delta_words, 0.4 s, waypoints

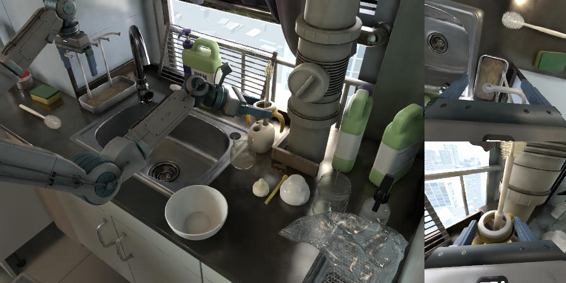R 121 614 849, 93 37 9, 17 -19 -97, 76. L -464 583 1067, 0 100 0, -88 0 48, 110. Camera 744, -3 66 75, 100 4 0

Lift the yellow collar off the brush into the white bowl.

R right 3 up 155 near 1 tipaway 11 cw 14 tipleft 7 close 4 L right 0 tipaway 0
